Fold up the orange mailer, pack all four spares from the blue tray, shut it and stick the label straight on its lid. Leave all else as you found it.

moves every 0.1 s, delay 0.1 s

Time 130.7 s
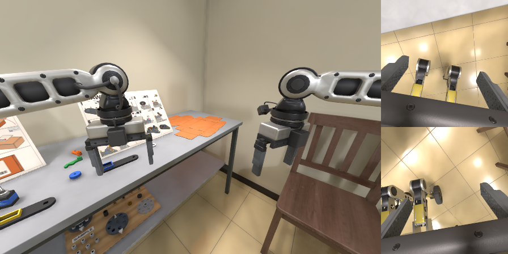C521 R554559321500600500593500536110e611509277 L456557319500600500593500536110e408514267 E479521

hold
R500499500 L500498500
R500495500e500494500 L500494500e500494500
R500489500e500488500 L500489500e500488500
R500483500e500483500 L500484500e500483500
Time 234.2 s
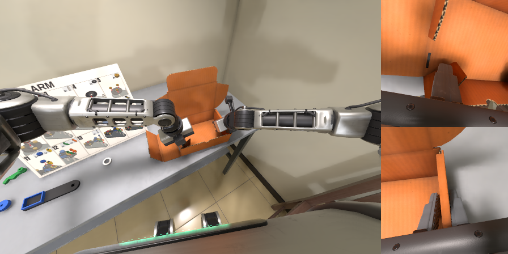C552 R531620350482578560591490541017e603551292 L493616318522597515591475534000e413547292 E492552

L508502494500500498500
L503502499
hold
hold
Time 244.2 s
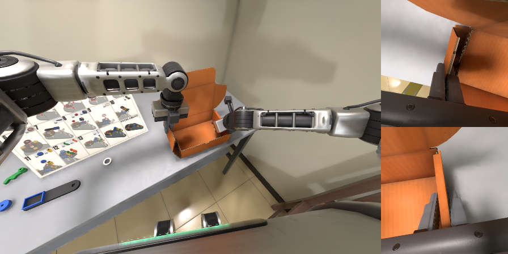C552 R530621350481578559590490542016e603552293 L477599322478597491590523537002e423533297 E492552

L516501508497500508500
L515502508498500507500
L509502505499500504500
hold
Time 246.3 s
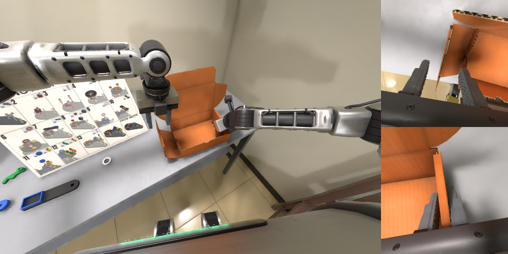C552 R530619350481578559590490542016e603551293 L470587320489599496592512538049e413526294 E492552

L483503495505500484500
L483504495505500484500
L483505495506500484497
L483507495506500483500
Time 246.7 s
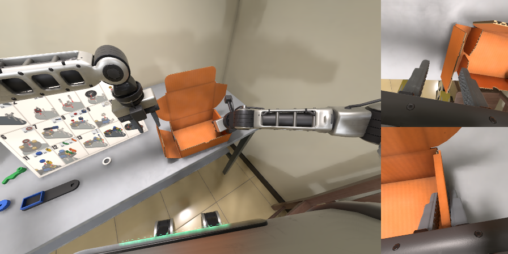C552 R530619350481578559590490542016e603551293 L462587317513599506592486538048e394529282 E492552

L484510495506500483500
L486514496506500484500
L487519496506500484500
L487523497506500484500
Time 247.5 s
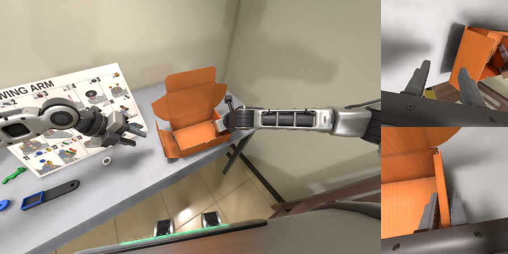C552 R530619350481578559590490542016e603551293 L452599312552583522577444531046e374540251 E492552

hold
L507512504502500492504e499504496
L513523507505500485508e501513495
L517527508506500482500e503519497
L520524509506500484500
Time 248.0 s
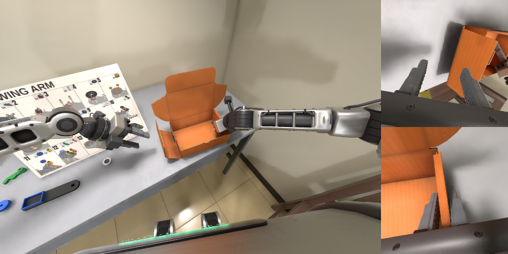C552 R530620350481578559590490542016e603552293 L455604314560576525570435529054e374543250 E492552

L522515511505500489500
L524507511503500494500
L523501511501500497500
L521499510
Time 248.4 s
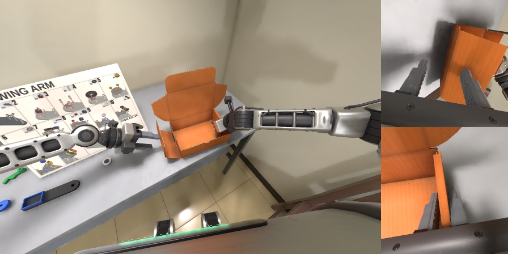C552 R530620350481578559590490542016e603551293 L464610317572563529558422523054e377551253 E492552

L520497510500499500500
L519497509500499501500
L517496508499498505500
L516495508499497510500
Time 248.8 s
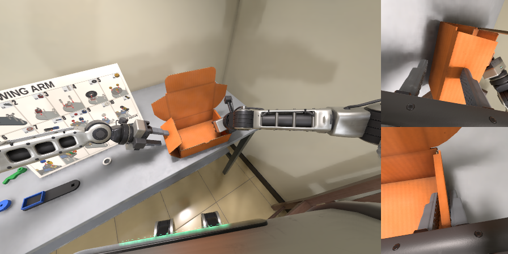C552 R530620350481578559590490542016e603551293 L472609321572562531557421523054e381553259 E492552

L515495509500495514500e513491525
L513497510500494516500
L512498511501493517500
L511499511501493518500
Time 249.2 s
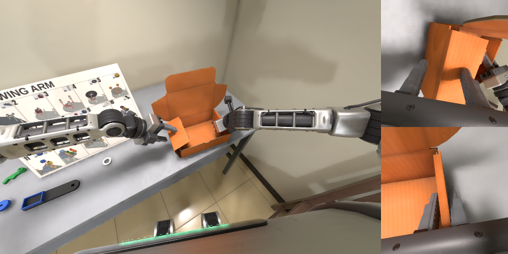C552 R530620350482578559590490542016e603551293 L479606324558574534569433527054e387550270 E492552

L509501510502493518500
L507501509503494517500
L505502505502496511500
hold
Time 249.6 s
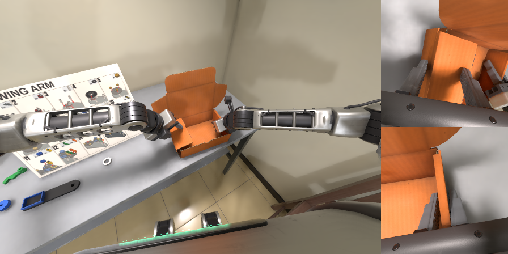C552 R530620350482578559590490542016e603551293 L483606327533585541581452533054e397550280 E492552

L500502502
hold
hold
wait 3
L500503502
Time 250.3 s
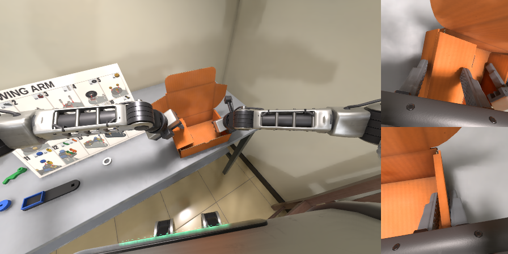C552 R530620350482578559590490542016e603551293 L483606328530585543582454534054e399550282 E492552

hold
hold
hold
L501503503500499504500
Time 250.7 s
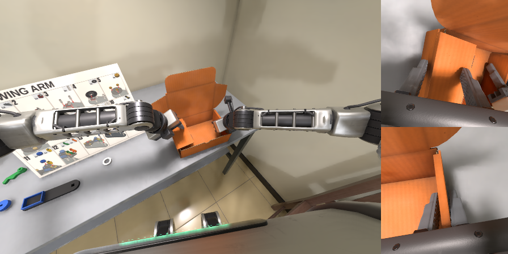C552 R530620350482578559590490542016e603551293 L483606328530585542582454534054e399550282 E492552

L502504504501498509500
L502505505501497511500
L502506505501497511497e520496514
L501508505502498513500e524495515
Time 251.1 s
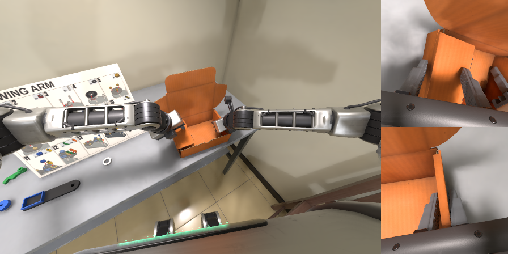C552 R530620350482578559590490542016e603551293 L484607328520587544586463535054e404550285 E492552

L501510506503498516496
L500512506504498517500
L499513506505498516493
L496514505505498516500
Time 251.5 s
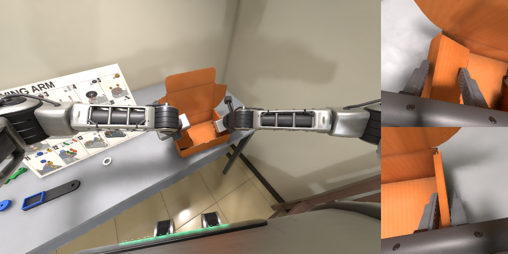C552 R530620350482578559590490541016e603552293 L484610330499588548591480537048e415549292 E492552

L496516505506498516491
L494518504506499515500
L494519503505500514491
R499520499 L492514501502501511500
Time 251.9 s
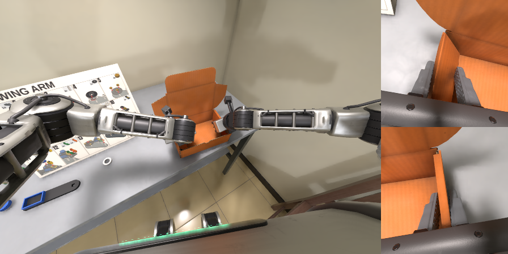C552 R530620350482578559590490541016e603552293 L482615331477580555592499539033e425551295 E492552

L492512500499500507491e507501501
L493509500498500504500
L495508500498499503492
L496507500499499502500
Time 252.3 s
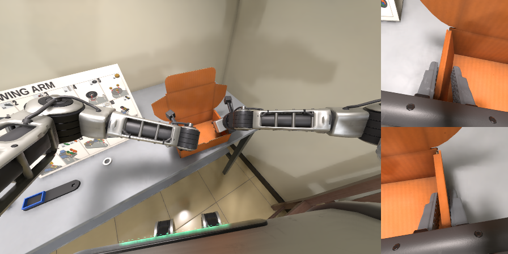C552 R530620350481578559590490541016e603552293 L480618331470576557592508537023e428551295 E492552

hold
hold
L497507501499500502492
hold
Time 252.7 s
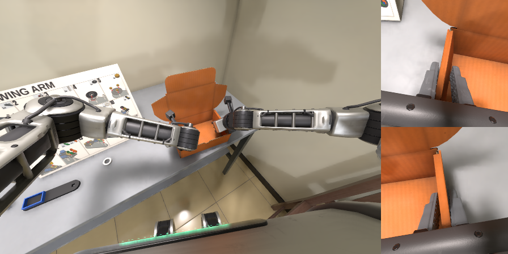C552 R530620350482578559590490541016e603552293 L479618331469576557592509538020e428552295 E492552

hold
hold
L497506501499499502492
hold
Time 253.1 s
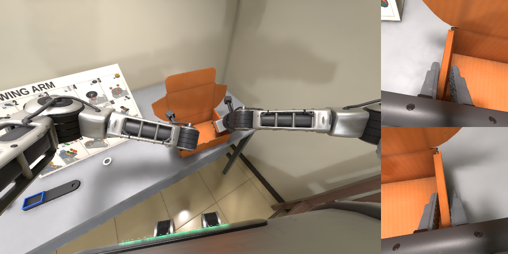C552 R530620350482578559590490541016e603552293 L479618331470576557592509538018e428552295 E492552

hold
hold
L498505502500500502493
hold
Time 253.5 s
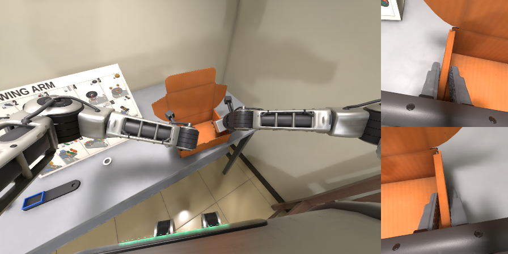C552 R530620350482578559590490541016e603552293 L479618330470577557592509538016e428552295 E492552

L499505502500500502492
hold
L499505502499499503500
hold
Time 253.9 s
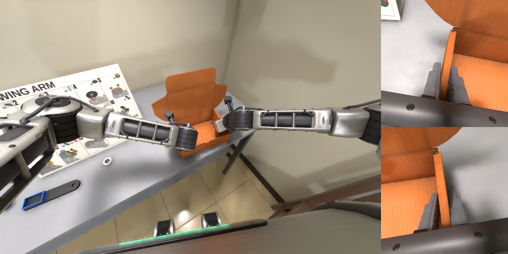C552 R530620350482578559590490541016e603552293 L479618330471577557592507537013e427552295 E492552

L499505502499499503495
hold
hold
hold
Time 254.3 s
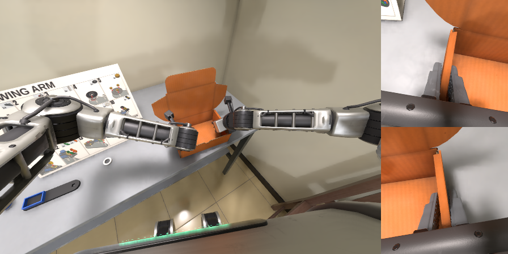C552 R530620350482578559590490541016e603552293 L479618330470577557592508538012e428552295 E492552

hold
L500505502
L500507502
L500510502
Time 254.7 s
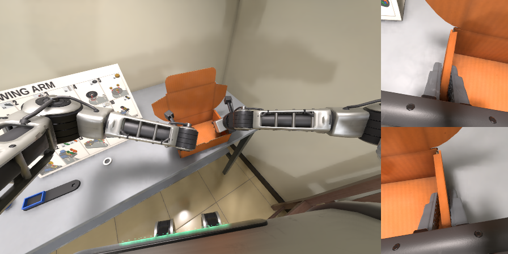C552 R530620350482578559590490541016e603552293 L479618330470577557592508538012e428552295 E492552

L500513502
L500516502
L500518502
L500519502
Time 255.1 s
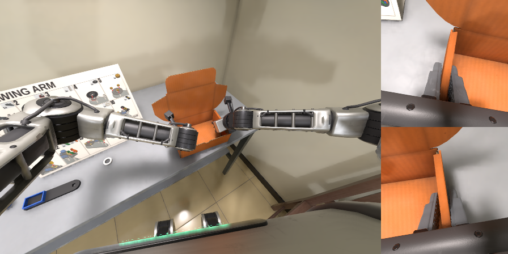C551 R530620351482578560590490541016e603552293 L479618331470576557592508538012e428552295 E492552

L500519502
L500519502499500503510
L500517502499500503504
L499511502
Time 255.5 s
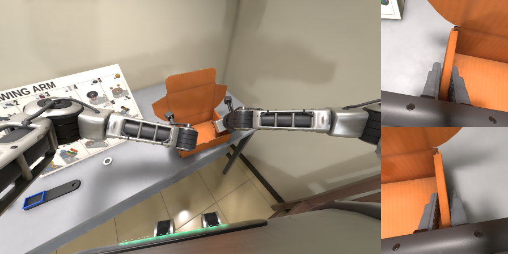C551 R530620351482578560590490541016e603552293 L479620331470577556592508537023e428553295 E492552

L499509503
L499507503
L499509503
L499512503
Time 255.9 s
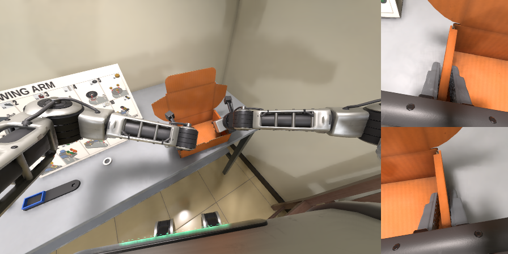C552 R530620350482578560590490541016e603552293 L479620330470578555592509537016e428553295 E492552

L499515503
L499517503
L499517503
L499517503
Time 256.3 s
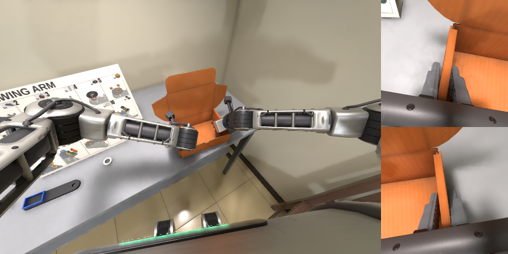C551 R530620351482578560590490541016e603552293 L479620331470578555593509537017e428553295 E492552

hold
hold
R499509501501503507500 L500506503505499498500
R499499503499505511500 L500497503507499493500
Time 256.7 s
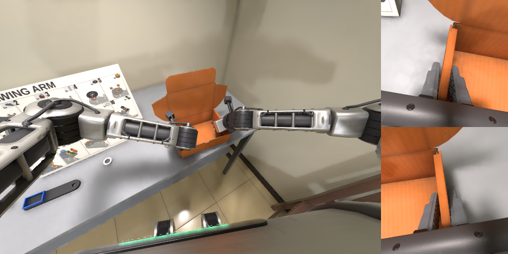C551 R530620351482578560590490541016e603552293 L479620330471579555593509537017e428553295 E492552

R500497504501504509500 L499495503507499495500
R500497505504502504484 L499497502505499499484
hold
hold
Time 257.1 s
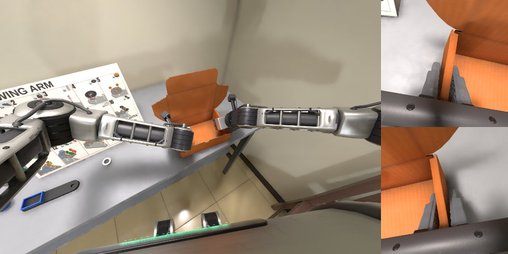C552 R530619350476578558593500538009e605551290 L479618330476577559593500538009e424553293 E492552

hold
hold
hold
R500500501 L501501500
R500495501 L501495500
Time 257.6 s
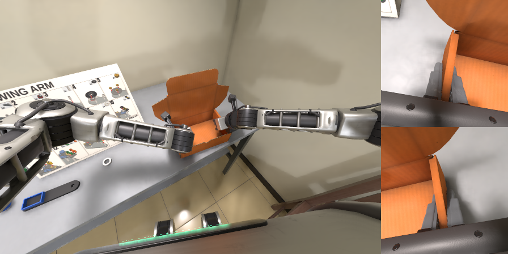C552 R530619350476577559593500538009e605551290 L479618330475577559592500538009e424553293 E492552

R499487500 L500488500500501500500
R496480497500502500500 L496481499e491486502
R492477493500503500500 L492477497500503500500
R486475486500505501500 L484474495500506500500
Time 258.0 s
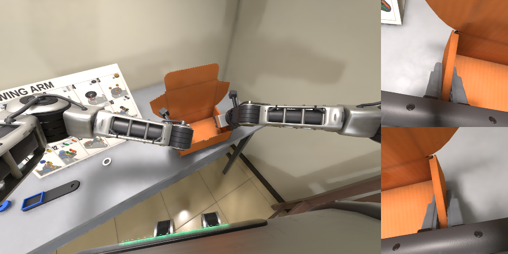C552 R529612349477577560593500537009e606550290 L478612330476576560593500537009e423550293 E492552

R479473480500507501500 L476473493500508500500
R475476477500508500500e484502516 L472476492499509500500
R476482477500508500500e478504518 L473482492499508500500
R477490478500508500500e476507518 L475491492500508500500
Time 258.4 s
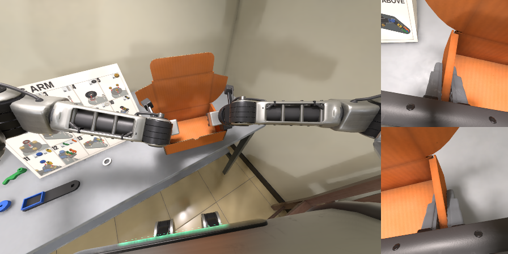C552 R521602341483577562596500527009e602549294 L468601327483576562596500527009e410542290 E492552

R478497479501507501500 L476497492500508499500
R481500481500507501500 L479500493500507499500e475491482
R485501485500505500500 L484501494499505500500e481492486
R491501492500503500500 L492501497
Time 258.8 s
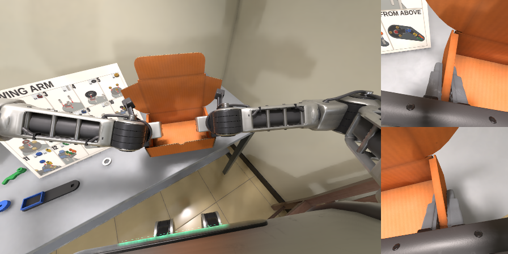C552 R513599332489577563599500516009e592553300 L458599324490576564599500516009e396537282 E492552

L497501499
hold
hold
B496500500
B485500500
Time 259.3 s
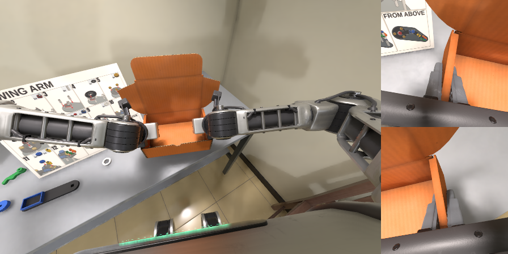C552 R511600331491577563599500515009e588554302 L457599323490576564599500515009e394536280 E492552

B471500500
B457500500
L501499498 B447500500
B442500501
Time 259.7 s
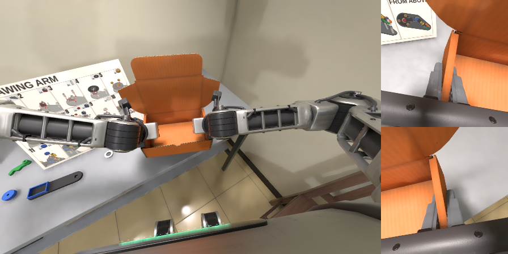C552 R511600331491577563599500515009e588554301 L457599323490577564599500515009e394536280 E492552

B442500501
B448500500
B458500500
B471500500
